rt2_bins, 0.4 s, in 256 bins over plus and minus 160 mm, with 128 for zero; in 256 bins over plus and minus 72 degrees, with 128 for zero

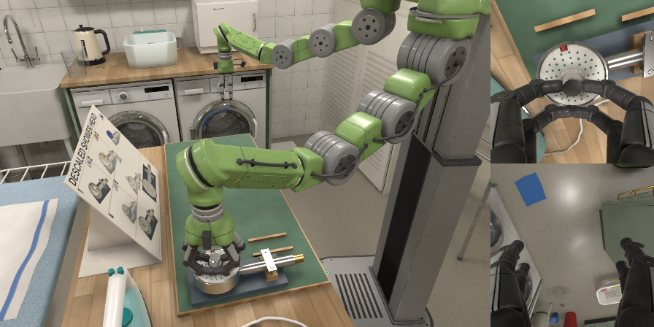R 580 -562 86, 0 0 -100, 0 100 0, 126, tips 18 -74 147, 18 74 147, -18 74 147, -18 -74 147. L 588 482 85, -1 0 -100, -100 7 1, 20, tips 20 18 131, 18 -18 131, -18 -5 129, -18 5 129. Base. Camera 524 994 653, -1 -85 -53, -100 3 -2

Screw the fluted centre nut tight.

0 128 128 128 128 128 128 0 128 128 128 128 128 128 128 128 128 128 128 128 136 125 128 128 127 70 246 128 128 128 128 128 128 128 128 128 128 128 128 128 128 128
